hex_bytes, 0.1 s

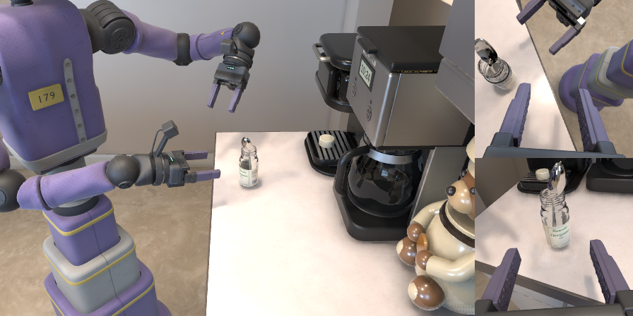R -64 493 700, 90 18 40, 40 0 -92, 68. L -36 410 819, -32 67 -66, -90 0 44, 44. Camera 1491, 0 56 83, 100 0 0

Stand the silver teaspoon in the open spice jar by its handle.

done
